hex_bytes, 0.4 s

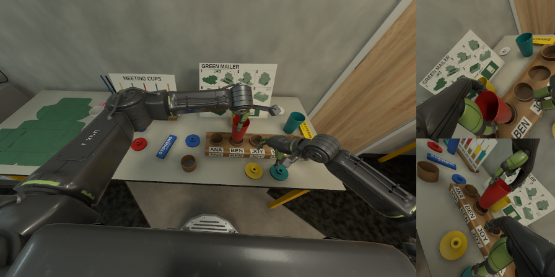R 257 527 292, 1 100 0, -46 0 89, 86, tips 15 -4 124, 24 97 126, 6 97 126, -10 40 66, -21 39 60. L 142 446 411, 1 100 0, -36 0 -93, 65, tips 15 -6 125, 24 -86 125, 6 -86 125, -10 -42 56, -22 -42 51. Base. Head 3 54. Camera 632, 0 81 59, 100 0 0

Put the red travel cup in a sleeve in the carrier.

8008008008008008001BE80080080080080080080080080080080080080080080080D8048228008008007B2800800800800800800800800800800800800800800800800800800800800
